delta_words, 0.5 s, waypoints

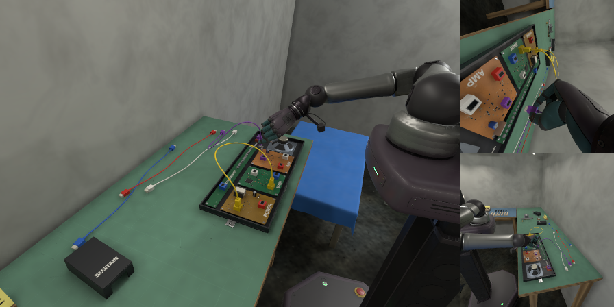R 134 462 836, -65 71 28, -43 -4 -90, 4, tips 16 33 124, 16 59 126, 7 45 63, -10 43 56, -22 41 51. Base. Camera 557, 2 53 85, 100 -4 0

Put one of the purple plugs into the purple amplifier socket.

R right 2 down 28 away 1 ccw 1 close 4t501509497i502491497m500500499r500500500l501500500 B500500500
